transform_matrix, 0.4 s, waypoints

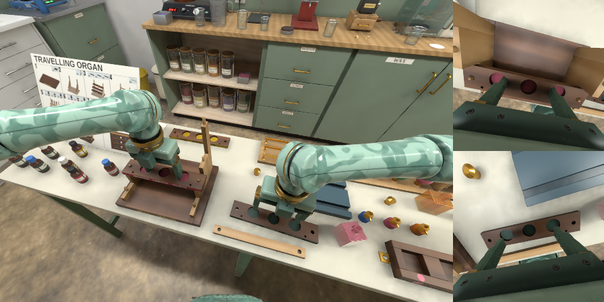R 353 -132 57, 0 1 -100, -31 -95 -1, 99. L 454 177 95, -1 0 -100, -23 -97 0, 82. Base. Head 0 50. Camera 171 0 520, 64 0 -76, 0 -100 0
right matrix: 0.950 -0.311 0.004 0.353 -0.311 -0.950 0.007 -0.132 0.002 -0.008 -1.000 0.057; gripper: 0.099
left matrix: 0.972 -0.233 -0.012 0.454 -0.233 -0.972 0.005 0.177 -0.013 -0.002 -1.000 0.095; gripper: 0.082
base: 0.000 0.000 0.000
head: 0.000 0.871

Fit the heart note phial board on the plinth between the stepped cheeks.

right matrix: 0.950 -0.311 0.004 0.352 -0.311 -0.950 0.007 -0.132 0.001 -0.008 -1.000 0.045
left matrix: 0.972 -0.234 -0.003 0.454 -0.234 -0.972 -0.001 0.177 -0.002 0.002 -1.000 0.094; gripper: 0.095
